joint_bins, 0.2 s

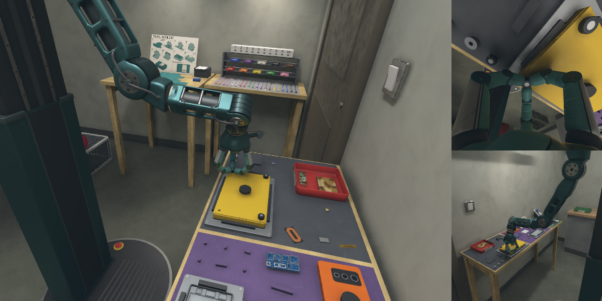R joints -3 20 65 39 -91 82, 476 89 870, 0 -1 -100, 17 -99 1, 11, tips 0 -13 136, 12 7 136, -12 7 135. Torso joints 829. Base. Camera 558 -566 1305, -14 87 -48, 98 19 6

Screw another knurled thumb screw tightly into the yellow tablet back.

125 108 157 121 176 200 0 128 128 128 128 128 128 127 128 128 128 128 128 128
